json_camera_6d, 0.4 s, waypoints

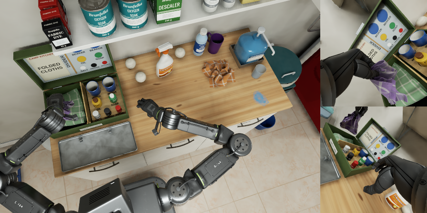R -79 20 1070, -27 13 95, -71 -70 -11, 53, tips 12 6 104, 18 72 106, 4 72 105, -10 72 102, -23 72 92. L -447 -16 1004, -22 13 97, 17 98 -9, 0, tips 11 -30 106, 18 -43 106, 1 -43 107, -11 -38 102, -23 -40 92. Base. Camera 2077, 1 -37 -93
{"right": {"position": [-0.079, 0.020, 1.070], "rotation": [-0.652, 0.704, -0.282, -0.707, -0.699, -0.108], "gripper": 0.053, "thumb": [0.012, 0.006, 0.104], "index": [0.018, 0.072, 0.106], "middle": [0.004, 0.072, 0.105], "ring": [-0.010, 0.072, 0.102], "little": [-0.023, 0.072, 0.092]}, "left": {"position": [-0.447, -0.016, 1.004], "rotation": [0.959, -0.147, 0.241, 0.174, 0.980, -0.092], "gripper": 0.000, "thumb": [0.011, -0.030, 0.106], "index": [0.018, -0.043, 0.106], "middle": [0.001, -0.043, 0.107], "ring": [-0.011, -0.038, 0.102], "little": [-0.023, -0.040, 0.092]}, "base": [0.000, 0.000, 0.000]}

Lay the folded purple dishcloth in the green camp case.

{"right": {"position": [-0.077, 0.020, 1.069], "rotation": [-0.652, 0.703, -0.284, -0.706, -0.699, -0.109], "gripper": 0.053, "thumb": [0.012, 0.006, 0.104], "index": [0.018, 0.072, 0.106], "middle": [0.004, 0.072, 0.105], "ring": [-0.010, 0.072, 0.102], "little": [-0.023, 0.075, 0.091]}, "left": {"position": [-0.445, -0.016, 1.003], "rotation": [0.959, -0.147, 0.244, 0.173, 0.981, -0.092], "gripper": 0.000, "thumb": [0.015, -0.060, 0.093], "index": [0.016, -0.027, 0.099], "middle": [0.004, -0.033, 0.102], "ring": [-0.011, -0.039, 0.102], "little": [-0.023, -0.040, 0.092]}, "base": [0.014, 0.025, -0.002]}
